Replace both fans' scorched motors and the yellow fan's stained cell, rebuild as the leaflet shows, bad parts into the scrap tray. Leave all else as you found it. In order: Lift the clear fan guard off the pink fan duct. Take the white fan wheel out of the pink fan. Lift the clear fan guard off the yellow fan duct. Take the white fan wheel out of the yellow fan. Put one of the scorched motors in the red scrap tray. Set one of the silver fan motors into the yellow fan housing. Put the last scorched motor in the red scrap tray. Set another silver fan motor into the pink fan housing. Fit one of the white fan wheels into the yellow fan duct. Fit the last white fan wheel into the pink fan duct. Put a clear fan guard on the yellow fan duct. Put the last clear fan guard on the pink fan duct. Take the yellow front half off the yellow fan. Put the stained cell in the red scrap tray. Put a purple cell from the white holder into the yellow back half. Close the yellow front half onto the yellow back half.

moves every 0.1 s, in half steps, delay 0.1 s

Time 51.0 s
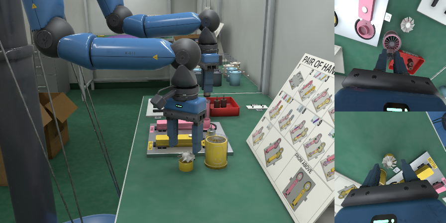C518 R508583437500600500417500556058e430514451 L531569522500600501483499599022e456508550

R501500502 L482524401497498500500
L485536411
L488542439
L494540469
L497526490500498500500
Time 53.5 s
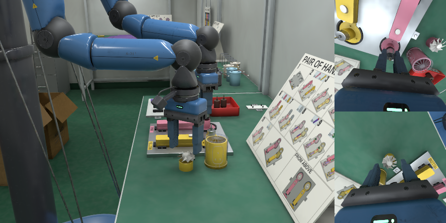C518 R509583437500600500417500556058e431514451 L528580500500600500481500598022e461504539

L500506500
L498504501
hold
hold
R500514500 L500508500
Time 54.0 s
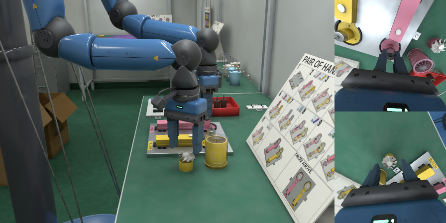C518 R509583437500600500417500556058e431514451 L528582500500600500481500598022e461504539

R500530497 L498518501
R500530497 L500516500
R502520499 L500512500
R500510500
L498500501
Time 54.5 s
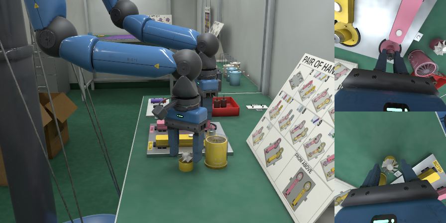C518 R509589437500600500417500556058e432513450 L528585500500600500481500598022e462503538

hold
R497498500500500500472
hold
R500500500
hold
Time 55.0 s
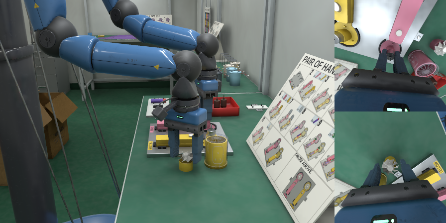C518 R509589437500600500417500556042e432513450 L528586500500600500481500598022e462503538

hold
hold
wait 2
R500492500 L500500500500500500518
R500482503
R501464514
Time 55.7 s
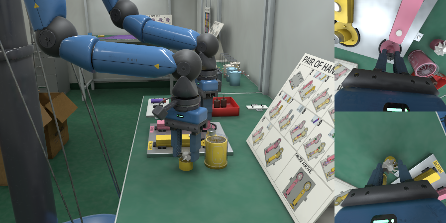C518 R509588437500600500417500556042e432513451 L528586500500600500481500598022e462503538

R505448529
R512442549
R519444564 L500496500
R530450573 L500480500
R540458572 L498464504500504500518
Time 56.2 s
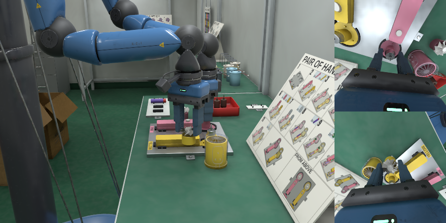C518 R512574449500600500417500556042e431513452 L528585500500600500481500598040e462503538

R551466570 L494458515500516500500
R557476565 L488460527500530500500
R557494552 L481466537500536500500
R551512537 L477476545500536500500
R529524518 L473484551501538502500
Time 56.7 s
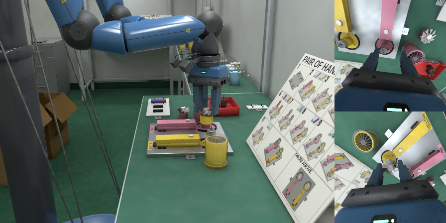C518 R528570466499600500417500556042e448509457 L524574508501600500507500600058e453508545

R509528506 L474488552501538502500
R500524500 L474492552500536500500
R499516498 L473496551500536500500
R499508498 L472502552501538502500
L474508552500538500500
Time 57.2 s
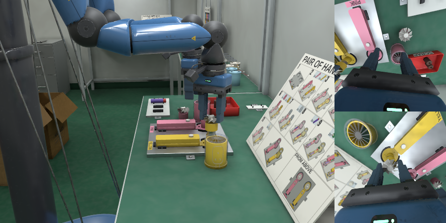C518 R529575467500600500417500556042e450508457 L518572520500600499538500592058e445512551

L478516550500536500500
L478524544502536499500
L483534533502536499500
L487542525500536500500
L493536513500536500500
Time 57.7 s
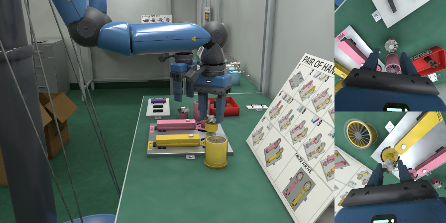C518 R529575467500600500417500556042e450508457 L512579532500600500568500573058e436514557

L496526505500534500500
L500512500500522500500
L500504500
hold
hold
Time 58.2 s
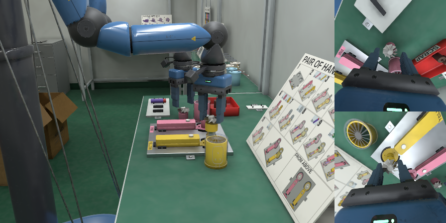C518 R529575467500600500417500556042e450508457 L511584533500600499581500558058e436514557

L500498500
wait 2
R500504500
R500508500
R500512500
R500516500
hold
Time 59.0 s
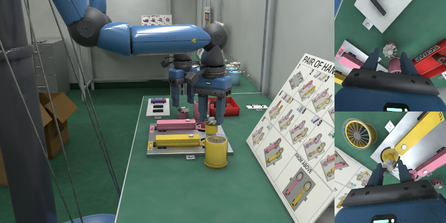C518 R529577467500600500417500556042e450508457 L511584533500600499581500558058e436514557

hold
R499500498
hold
hold
hold
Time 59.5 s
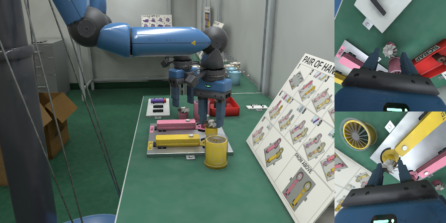C518 R529578467500600500417500556042e450508457 L511584533500600499581500558058e436514557

R500506500
R501512502
R501518502
R498522501
R497526500
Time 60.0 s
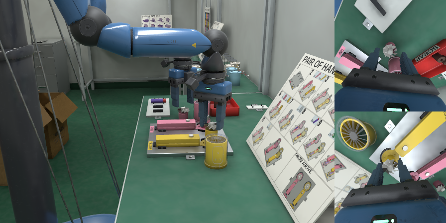C518 R529580467500600500417500556042e451508457 L511583533500600499581500558058e436514557

R500530500
R499532498
R499530498 L506506498
R499520498 L506518498501500502500
R499510498 L506528498
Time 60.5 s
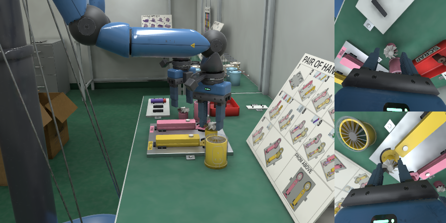C518 R529580467501600500417501556041e451508457 L511585533500600500581500558058e436514557

R499508498 L504528499
L502520499
L498510501
L500502500
R500506500
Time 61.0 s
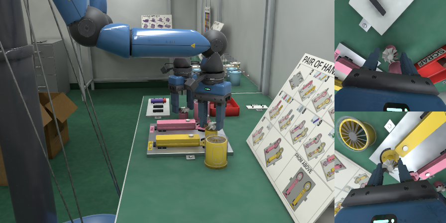C518 R529580467501600500417500556041e451508457 L511589533500600500581500558058e437514557

L502500499500500500472
hold
hold
hold
hold
